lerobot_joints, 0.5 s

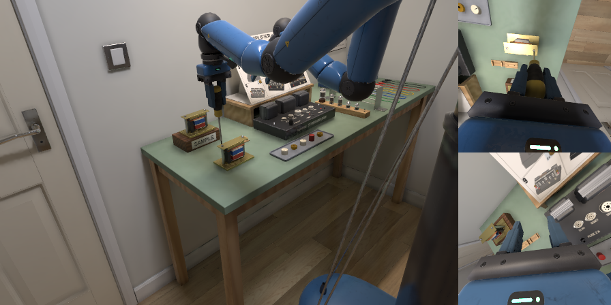R joints 35 1 123 0 -90 -149, 449 -476 236, 45 -32 -83, -84 -45 -28, 50. L joints -41 44 62 0 -107 2, 530 -173 240, 0 0 -100, 63 77 0, 30. Torso joints 797. Base. Camera 211 691 538, 28 -84 -47, -96 -28 -7
{"right_j1.pos": 35.2, "right_j2.pos": 0.7, "right_j3.pos": 122.5, "right_j4.pos": -0.1, "right_j5.pos": -89.5, "right_j6.pos": -149.0, "right_grip.pos": 53, "left_j1.pos": -40.8, "left_j2.pos": 44.3, "left_j3.pos": 62.4, "left_j4.pos": 0.0, "left_j5.pos": -106.7, "left_j6.pos": 1.6, "left_grip.pos": 32, "t1.pos": 797.2, "forward.pos": 0.0, "left.pos": 0.0, "turn_left.pos": 0.0}

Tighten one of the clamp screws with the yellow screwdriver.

{"right_j1.pos": 35.2, "right_j2.pos": 0.7, "right_j3.pos": 122.6, "right_j4.pos": -0.1, "right_j5.pos": -89.5, "right_j6.pos": -149.1, "right_grip.pos": 53, "left_j1.pos": -40.9, "left_j2.pos": 43.7, "left_j3.pos": 63.5, "left_j4.pos": 0.0, "left_j5.pos": -107.3, "left_j6.pos": 63.8, "left_grip.pos": 0, "t1.pos": 797.2, "forward.pos": 0.1, "left.pos": 0.2, "turn_left.pos": 0.0}
